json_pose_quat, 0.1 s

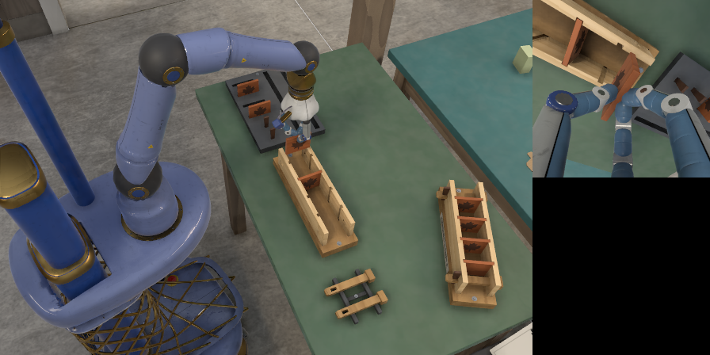R 467 -90 162, -1 -1 -100, 24 97 -2, 3, tips 0 -12 145, 6 6 143, -5 6 143. Base. Camera -102 -747 1153, 34 48 -81, 81 -59 -1
{"arm": {"position": [0.467, -0.090, 0.162], "rotation": [0.006, -0.123, -0.992, 0.007], "gripper": 0.003, "thumb": [0.000, -0.012, 0.145], "index": [0.006, 0.006, 0.143], "middle": [-0.005, 0.006, 0.143]}, "base": [0.000, 0.000, 0.000]}

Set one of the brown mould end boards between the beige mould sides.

{"arm": {"position": [0.464, -0.106, 0.156], "rotation": [0.008, -0.122, -0.992, 0.011], "gripper": 0.015, "thumb": [0.000, 0.011, 0.131], "index": [-0.015, -0.009, 0.125], "middle": [0.015, -0.008, 0.125]}}
